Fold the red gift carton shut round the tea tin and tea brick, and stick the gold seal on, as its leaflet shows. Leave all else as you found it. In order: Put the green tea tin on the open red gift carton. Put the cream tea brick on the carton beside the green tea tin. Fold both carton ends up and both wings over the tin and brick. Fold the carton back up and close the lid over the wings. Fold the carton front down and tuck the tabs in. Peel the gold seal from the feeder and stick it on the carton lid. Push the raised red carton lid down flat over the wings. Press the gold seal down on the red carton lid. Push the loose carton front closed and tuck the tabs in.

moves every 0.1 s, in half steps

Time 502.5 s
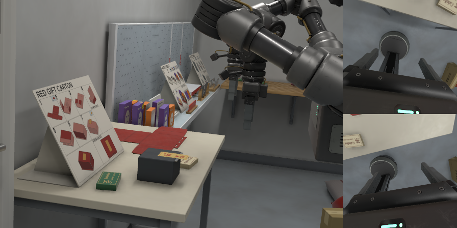C511 R565577718500600500521500598110e621482732 L565581617500600500521500598110e530503568

hold
hold
R502500504
R506498510499502502500
R508498518497504505500
R511498525496504507500
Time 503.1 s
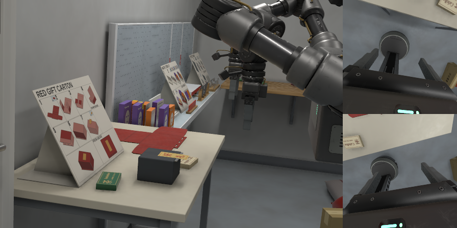C511 R566577721498600498523502597110e624483734 L565581617500600500521500598110e530503568

R514500529496506507500e541514517
R518502533495506509500e547518518
R518504536494506510500e556526523
R521510535491506511500e558536527
R524516535491506511500
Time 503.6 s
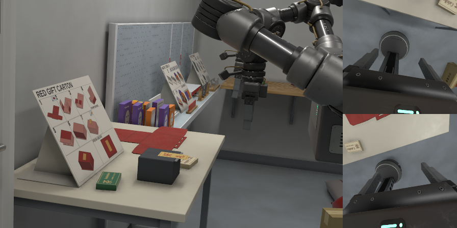C511 R571579730488599492527511596110e638490739 L565581617500600500521500598110e530503567

R523524532489506512500
R519532527486504513500
R515540518486500513500
R509548508485498514500
R502552497483494513500e534594529
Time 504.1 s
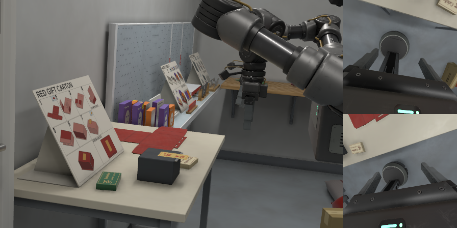C511 R575589735476595479526527593110e653509747 L565581617500600500521500598110e530503568

R493556484483490513500e522596526
R479562472482486515500e505602524
R468562459484482516500e489606519
R458558446485476514500e468602516
R448554431487472515500e451600513
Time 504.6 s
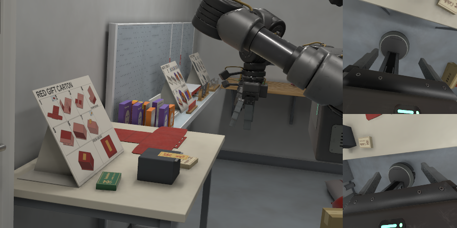C511 R567605725469586460505544590110e652536753 L565581617500600500521500598110e530503568

R441546422489468515500e440592507
R436536415491466516500e425578503
R428526408495460516500e407562497
R432520406500458516500e398548492
R434510407503456515500e397530487
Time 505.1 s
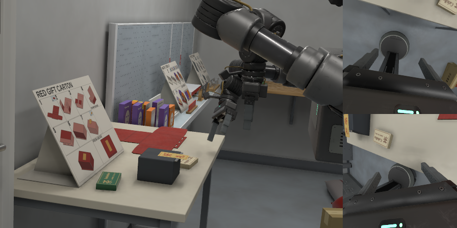C511 R550613702474580446467546583110e631556754 L565581617500600500521500598110e530503568

R438504407507456516500e393514482
R445498415510456515500e396502477
R451492421512456516500e398490473
R455490430516458516500e400476470
R457486438519460515500e406466467
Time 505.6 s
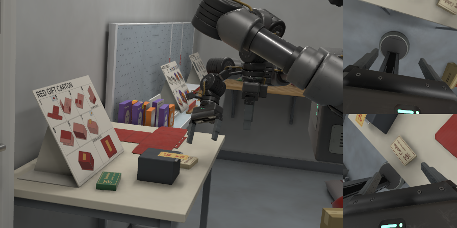C511 R536612681485583447431530566110e602555748 L565581617500600500521500598110e530503568

R463484449520464514500e416460465
R468484459523466513500e426454464
R473484466523468513500e432452466
R476484474522472510500e441450466
R478484483520476509500e453452469
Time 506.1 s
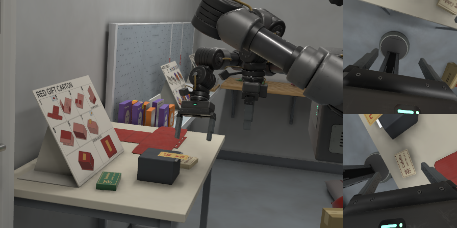C511 R528608671490591460412510547110e583543738 L565581617500600500521500598110e530503568

R480484486518480508500e461456471
R484488491515484506500e469464470
R487488495513486505500e477468480
R490492497510490503500e485476487
R495494497507494504500
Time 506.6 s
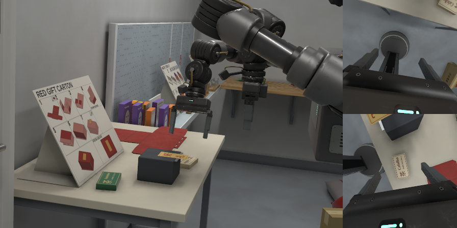C511 R524605669490595470406501535110e575534732 L565581617500600500521500598110e530503568

R498496499503496502500
hold
R500500500
hold
hold
R500502500 L480506495499488497500e496494484
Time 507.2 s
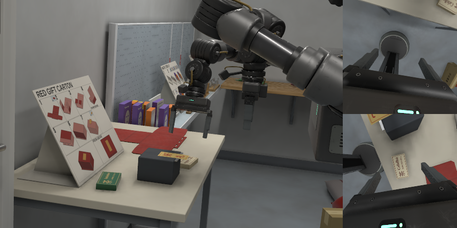C511 R524605669489595471406500534110e575533731 L564581617500600500520500598110e530503568

R500504500500500500496 L454512492500476496495e492488465
R498504499 L423518490500462493500e492478449
R499506497500500500495 L399524488501448491492e488484440
R499508497 L383528486503440490500e479508440
R500508500500500500496 L382528485503440490497e480514447
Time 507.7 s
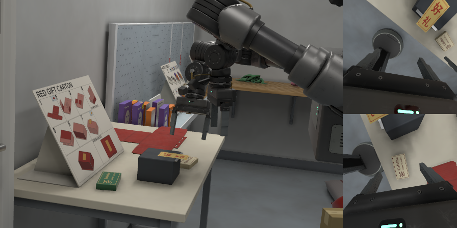C511 R524606669489595471406500534098e575534731 L541587614508600502477500597099e527501555

R500508500 L382528485503440490500e479522456
R500510500500502500495 L381528487505438491496e476536461
R500510500 L382530488507440492500
R500510500500500500496 L381530489507440492497
R500510500 L381530489508440493500
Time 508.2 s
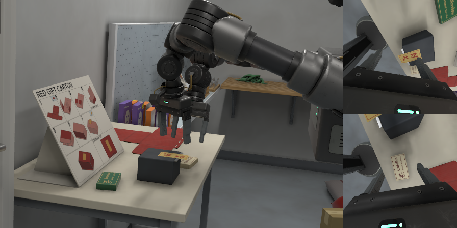C511 R524609669489595471406500535089e575535731 L509595611513598512429501571092e521510546

R500510500500500500496 L377530489507438495497
R500510500 L379530490509438496500
R500510500 L379530490511440497496
R500508500 L381530489511442497500
R501506498500500500496 L388528491510444499500
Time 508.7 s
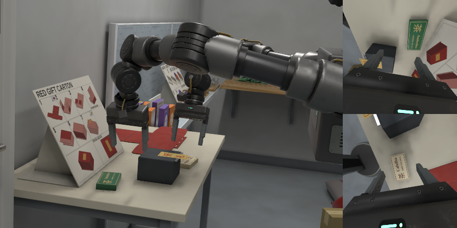C511 R523611669489595471406500535081e574537731 L476603608507596527403501523085e517523546

L411520495509456501500
R502502501 L437514496506468501500
R502502501 L466508499502482501500
hold
hold
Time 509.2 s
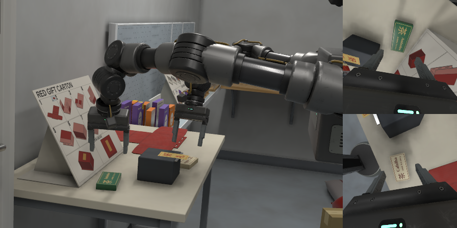C511 R524612669489595471406500535081e574538731 L465605607501595531400500503085e517529552

hold
L500500500
hold
hold
R503514499 L504518500502498501500
R504528500 L507540500
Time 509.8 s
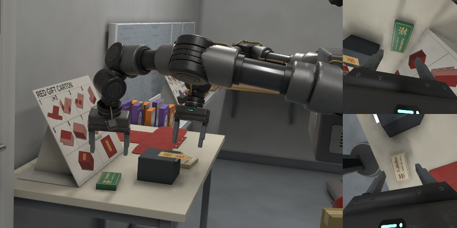C511 R524614669489595471406500535081e574538731 L465608607500595531400500502085e517530551

R504544500 L505566496
R502552501 L501578498
R502548501 L500572500
R500538500 L501558503
R500530500 L500544500
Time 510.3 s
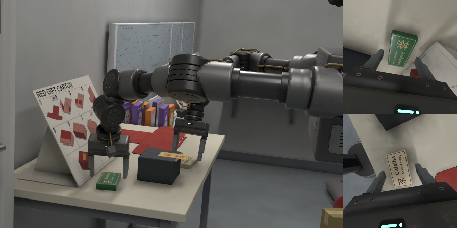C511 R524626670489595471406500535081e574546731 L466625607501595531400500502085e516541551

R501526498 L500534500
R501516498 L501520498
L500506500
hold
R502500501500500500460 L500498500500500500460
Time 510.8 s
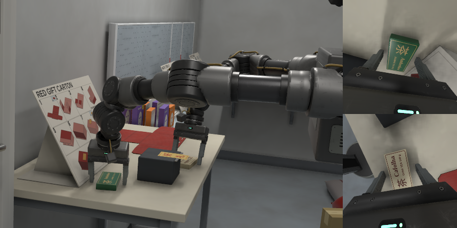C511 R524629669489595471406500535081e574548731 L466629607501595531400500502085e516545552

R500500500500500500460 L500498500500500500460
R500500500500500500460 L500500500500500500460
R500500500500500500460 L500500500500500500460
R500498500500500500460 L501500498500500500460
R500498500500500500490 L501500498500500500490
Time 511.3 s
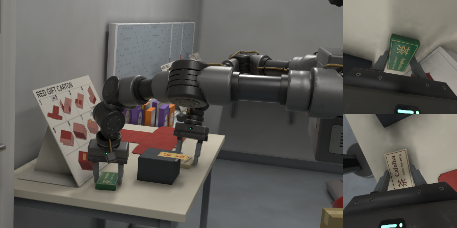C511 R524629669489595471406500535054e574548731 L466629607501595531400500502057e516544552

R500500500500500500490 L500500500500500500490
R500500500500500500490 L500500500500500500490
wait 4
R501492498 L502474501
R501484498 L502446501
R500474500e497478501 L500414500
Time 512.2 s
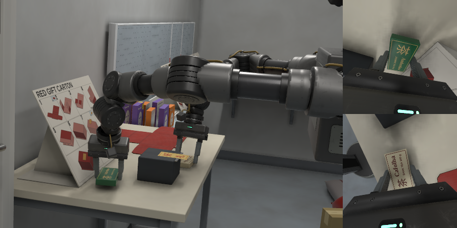C511 R524627669489595471406500535054e574547731 L465624607500595531400500502057e516541551

R502466501 L504400498500498500500
R501456498 L512400491500486500500
R502454497500502500500 L524420482498472499500
R507454492500508500500 L539454472501452498500
R511458488500516500500 L551486463501438498500
